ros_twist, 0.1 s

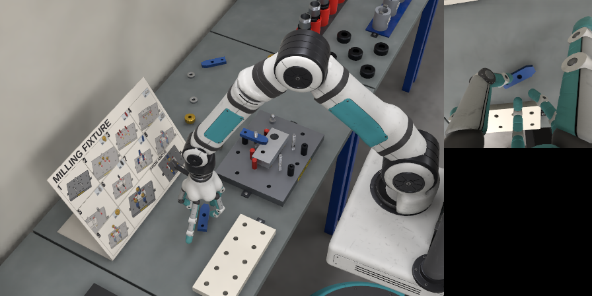R 543 95 57, 0 -1 -100, -90 -43 1, 41, tips 0 -29 146, 113 -37 129, 17 23 146, -17 23 146, -113 -37 129. Base. Camera 25 975 1497, 30 -58 -76, -90 -44 -2

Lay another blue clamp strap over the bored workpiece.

twist: {linear: {x: 0.004, y: 0.001, z: -0.039}, angular: {x: 0.00, y: 0.00, z: 0.00}}
gripper: {position: 0.041}
thumb: {thumb_x: 0.000, thumb_y: 0.000, thumb_z: 0.000}
index: {index_x: 0.000, index_y: 0.000, index_z: 0.000}
middle: {middle_x: 0.000, middle_y: 0.000, middle_z: 0.000}
ring: {ring_x: 0.000, ring_y: 0.000, ring_z: 0.000}
little: {little_x: 0.000, little_y: 0.000, little_z: 0.000}
cmd_vel: {linear: {x: 0.000, y: 0.000}, angular: {z: 0.00}}
